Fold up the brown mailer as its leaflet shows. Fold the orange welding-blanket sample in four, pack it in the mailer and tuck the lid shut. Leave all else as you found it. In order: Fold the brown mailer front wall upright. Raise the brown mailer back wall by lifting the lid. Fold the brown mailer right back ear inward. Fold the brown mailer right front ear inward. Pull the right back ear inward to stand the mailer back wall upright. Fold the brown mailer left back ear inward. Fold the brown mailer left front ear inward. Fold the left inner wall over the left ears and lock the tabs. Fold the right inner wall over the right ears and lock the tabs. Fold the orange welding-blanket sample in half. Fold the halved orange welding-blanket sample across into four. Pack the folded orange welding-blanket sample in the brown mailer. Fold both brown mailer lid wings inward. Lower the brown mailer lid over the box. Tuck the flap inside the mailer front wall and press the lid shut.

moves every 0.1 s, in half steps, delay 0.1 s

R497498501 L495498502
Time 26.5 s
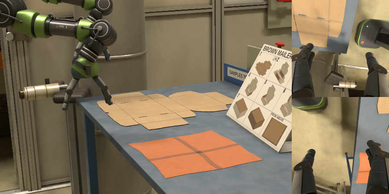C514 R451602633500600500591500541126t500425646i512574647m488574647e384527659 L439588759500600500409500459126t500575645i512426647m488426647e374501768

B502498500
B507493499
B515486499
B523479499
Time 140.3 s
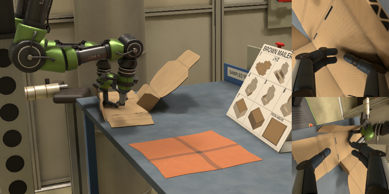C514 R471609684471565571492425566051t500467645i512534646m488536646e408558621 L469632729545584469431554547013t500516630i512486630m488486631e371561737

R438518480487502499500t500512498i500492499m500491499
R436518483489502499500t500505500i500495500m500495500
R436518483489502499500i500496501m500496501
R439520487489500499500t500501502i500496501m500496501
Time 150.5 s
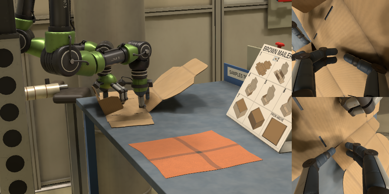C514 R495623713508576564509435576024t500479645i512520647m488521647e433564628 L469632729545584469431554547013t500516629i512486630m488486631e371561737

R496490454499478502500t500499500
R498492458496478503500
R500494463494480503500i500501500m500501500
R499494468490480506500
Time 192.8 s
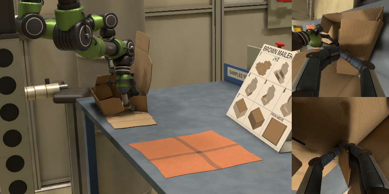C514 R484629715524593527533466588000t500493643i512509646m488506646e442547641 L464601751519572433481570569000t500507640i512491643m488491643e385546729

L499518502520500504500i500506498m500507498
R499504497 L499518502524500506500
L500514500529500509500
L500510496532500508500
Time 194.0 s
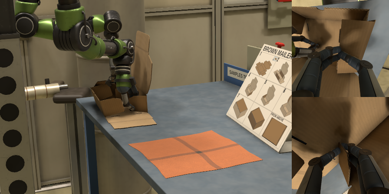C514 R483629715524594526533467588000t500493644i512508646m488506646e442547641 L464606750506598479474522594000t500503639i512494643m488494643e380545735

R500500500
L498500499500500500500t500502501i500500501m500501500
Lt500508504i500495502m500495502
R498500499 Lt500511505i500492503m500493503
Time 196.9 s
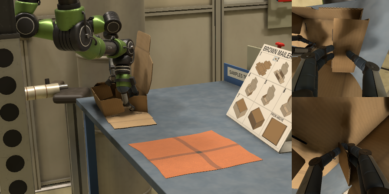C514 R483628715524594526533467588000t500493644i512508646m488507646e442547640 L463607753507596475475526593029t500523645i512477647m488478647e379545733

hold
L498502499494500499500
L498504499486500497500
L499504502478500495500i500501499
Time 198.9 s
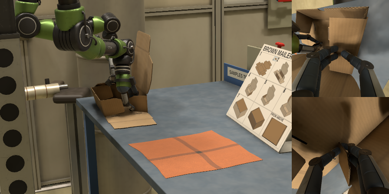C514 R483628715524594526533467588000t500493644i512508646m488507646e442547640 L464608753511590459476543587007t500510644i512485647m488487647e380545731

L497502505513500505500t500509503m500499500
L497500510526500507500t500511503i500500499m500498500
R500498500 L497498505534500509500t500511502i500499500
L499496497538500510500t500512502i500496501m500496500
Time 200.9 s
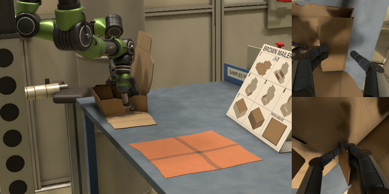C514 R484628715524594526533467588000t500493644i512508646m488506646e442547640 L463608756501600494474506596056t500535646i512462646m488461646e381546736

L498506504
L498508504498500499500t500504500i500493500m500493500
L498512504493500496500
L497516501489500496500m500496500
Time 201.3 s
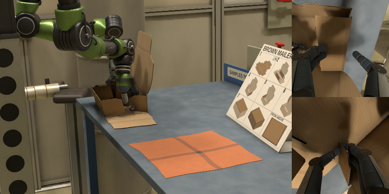C514 R484628715524594526533467588000t500493644i512508646m488506646e442547640 L462609758502600494474507596066t500541646i512457646m488457646e381546736

L498518499484500496500
L499520497481500497500t500499500i500501501m500502501
L499522497482500495500t500496499i500503500m500503500
L500522496484500496500t500490499i500507500m500507500
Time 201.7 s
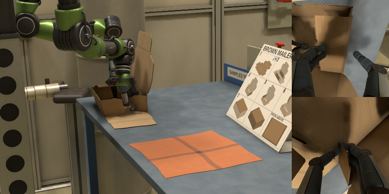C514 R484628715524594526533467588000t500493644i512508646m488506646e442547640 L462611758504599484474516595069t500542646i512456646m488456646e380546734

L498520495489500496500t500485497i500511499m500512499
L500514496492500498500t500485498i500513499m500514499
Lt500507501i500500501m500501501
Lt500512502
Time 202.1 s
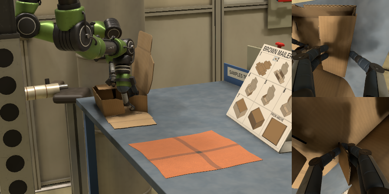C514 R483628715524594526533467588000t500493644i512508646m488507646e442547640 L462614757506597475475525593049t500530644i512464646m488464646e380546733

Lt500513502i500495501m500496501
Lt500505501m500496501
Li500499500m500496501
L499502497t500497500i500502500m500499501
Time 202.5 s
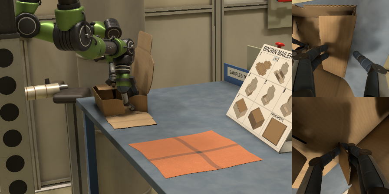C514 R483628715524594526533467588000t500493644i512508646m488507646e442547640 L463614757507596475475526593063t500542646i512461647m488462647e380546733

L500506496504500500500t500496499i500504500m500504500
L501510494508500502500t500491498i500508499m500509499
L501514494512500502500t500485497i500513498m500514498
L501518494512500502500t500486497i500513498m500514498
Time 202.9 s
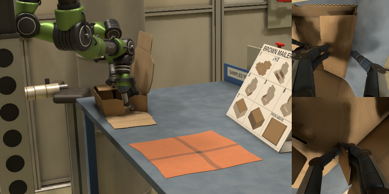C514 R483628715524594526533467588000t500493644i512508646m488507646e442547640 L463615756506597477475524594055t500536645i512463646m488464646e380546733

L500520496514500503500t500502501i500501501m500501501
L499522497511498504500t500502502
L502520496511500504500t500499501i500499501m500499501
L501516498511500504500t500494500i500502500m500502500
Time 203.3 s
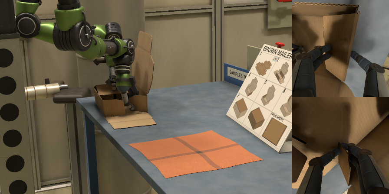C514 R484628715524594526533467588000t500493644i512508646m488506646e442547640 L463618756505598483474517595050t500534645i512467647m488467647e381546734

L498514499512500502500t500494499i500503499
L497514501512500502500t500494499i500504499m500505499
L497516501510500503500i500504499
L497516501510500503500i500504500
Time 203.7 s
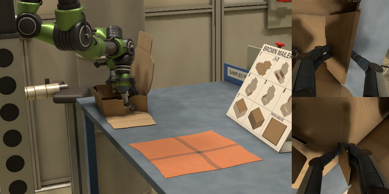C514 R483628715524594526533467588000t500493644i512508646m488506646e442547640 L463621756503600490474510596044t500530645i512469646m488469646e382546735

L499514502508500502500t500496500m500504500
L499512502508500502500t500495499i500503500
L496512503508500502500t500495499i500503500m500503500
L496512503t500495499i500503500m500503500
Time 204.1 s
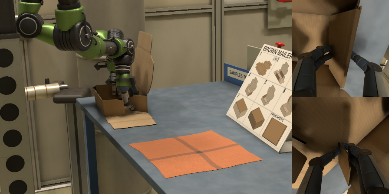C514 R483628715524594526533467588000t500493644i512508646m488506646e442547640 L463623757501600495474505596037t500527644i512472646m488473646e383546736

L496510503506500501500t500494500i500504500m500504500
L497510501t500494500i500504500m500504500
Lt500493499i500505499m500505499
L498506499502500501500t500492498i500506499m500506499
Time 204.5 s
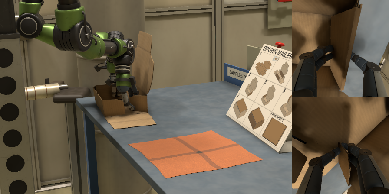C514 R483628715524594526533467588000t500493644i512508646m488506646e442547640 L463624758501600498474502597031t500524645i512475646m488476646e384546736

L498504499t500491498i500506499m500506499
Lt500490497i500506499m500506499
hold
Lt500493499i500504500m500504500
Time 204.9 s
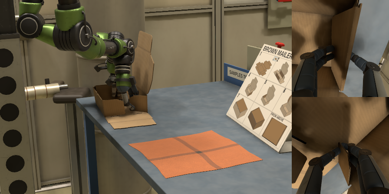C514 R484628715524594526533467588000t500493644i512508646m488506646e442547640 L463624758500600499474501597028t500523644i512477645m488478645e384546737

Lt500495499i500502500m500502500
Lm500503500
L498504499t500489497i500507498m500507498
L496508503498500499500t500486495i500510497m500510497
L498510504500500500500t500484495i500511497m500511497
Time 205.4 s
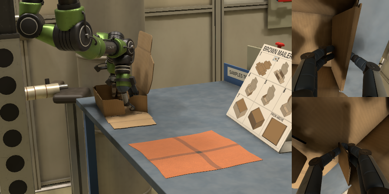C514 R483628715524594526533467588000t500493644i512508646m488506646e442547640 L463624758500600499474501597028t500523644i512478646m488478646e384546737

L497510505t500484495i500511497m500511497
L498510504502500501500i500511497m500511497
L496512503i500512497m500512497
L496514503t500486495i500513496m500513496
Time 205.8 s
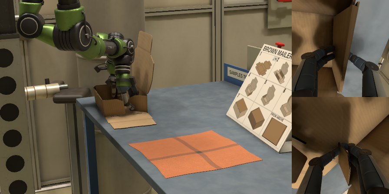C514 R483628715524594526533467588000t500493644i512508646m488507646e442547640 L462625759500600500474500597021t500518643i512479645m488480645e384546736

L497514505
L496514507
L496514507498498499500
L496516507494498499500
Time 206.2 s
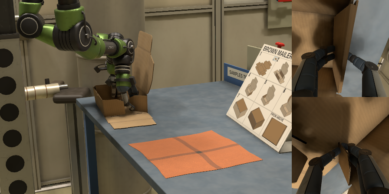C514 R483628715524594526533467588000t500493644i512508646m488507646e442547640 L462626760500600500474500597018t500516642i512480645m488480645e384546736

L495516509492500498500
L496516507492500498500
hold
hold
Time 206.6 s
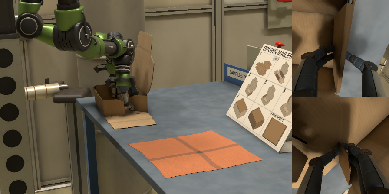C514 R483628715524594526533467588000t500493644i512508646m488507646e442547640 L462626760502600495474505596018t500514641i512479645m488479645e383546735

hold
L496510503499500502500
L496508503497500501500
L496506503494500499500
Rt500511495i500486493 L496502503492500498500
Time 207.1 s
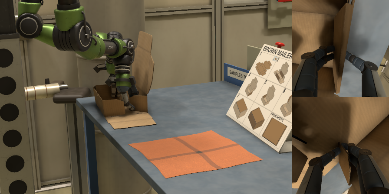C514 R483628715524594526533467588000t500493644i512508646m488507646e442547640 L462626760502600494474506596018t500514641i512479645m488479645e383546735

L496500503490500497500
L498500504490500497500
L496500503488500498500t500488496i500515496m500515496
L496500503490500497500
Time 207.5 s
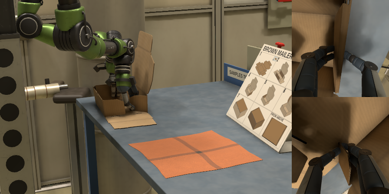C514 R483628715524594526533467588000t500493644i512508646m488507646e442547640 L462626760503599488474512596018t500514641i512479646m488479645e383546734

L497500501492500498500
L497500501
Li500516494m500516494
hold
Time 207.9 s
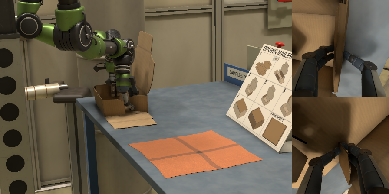C514 R483628715524594526533467588000t500493644i512508646m488507646e442547640 L462626761505599483474517595017t500513641i512479647m488479646e382546734

hold
L498502499506500501500t500486494i500519492m500519492
L499502497511500504500t500485494i500520492m500520492
L499504497516500504500t500484493i500521492m500521492
L498506499516500504500
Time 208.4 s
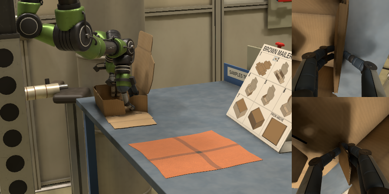C514 R483628715524594526533467588000t500493644i512508646m488507646e442547640 L462626761504599486474514596016t500513641i512479646m488480646e383546734

L498508499516500504500
L498508499516500504500m500519493
L498510499516500504500
L497512501516500504500
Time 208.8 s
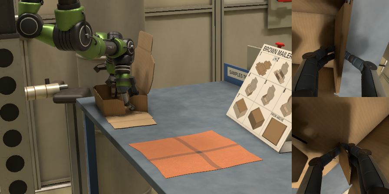C514 R483628715524594526533467588000t500493644i512508646m488507647e442547640 L462626761501600496474505596015t500513641i512481646m488481645e383546735

L497512501511500504500
L497512501510500503500
L496512503i500517494m500517494
hold
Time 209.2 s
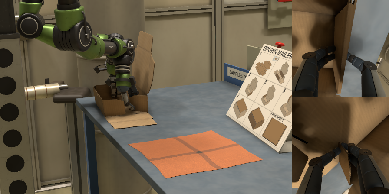C514 R483628715524594526533467588000t500493644i512508646m488507647e442547640 L462626761500600503474497596014t500513641i512481645m488482645e384546736

hold
Rt500510496i500487494m500480489
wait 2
L498508504494500499500
L498506504484500496500
L498502504476500494500
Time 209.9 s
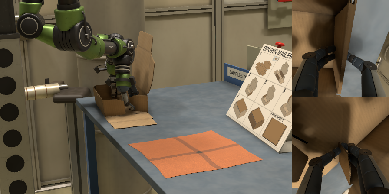C514 R483628715524594526533467588000t500493644i512508646m488507647e442547640 L462626761500600501474499597014t500513641i512481645m488482645e384546736

L498500504474500493500
L496500503476500494500
L496500503478500495500
L497498501478500495500
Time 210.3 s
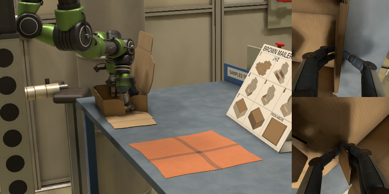C514 R483628715524594526533467588000t500493644i512508646m488507647e442547640 L462626761504599486474514596014t500512641i512481646m488481646e383546734

L497498501478500495500
L499498502479500493500t500486494i500519492m500519492
L500496504483500493500
L498496504485500494500
